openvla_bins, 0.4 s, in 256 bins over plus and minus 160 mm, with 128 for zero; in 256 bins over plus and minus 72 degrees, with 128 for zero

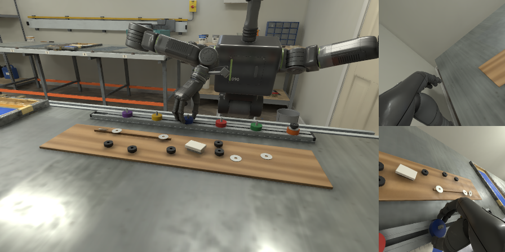R -7 -30 790, -2 90 43, -79 24 -56, 37, tips 15 19 125, 23 70 126, 7 71 126, -10 43 56, -22 42 51. L 563 -231 532, -2 91 42, 20 -41 89, 96, tips 15 12 123, 21 -106 124, 4 -106 125, -13 -107 122, -28 -104 102. Base. Camera 337, 2 -91 -42

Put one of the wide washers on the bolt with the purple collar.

129 106 118 128 126 127 128 128 126 128 128 132 128 127 133 128 128 126 135 127 128 132 128 128 128 128 128 128 255 128 128 128 128 128 128 128 128 128 128 128 128 128 128 128 128 128 128
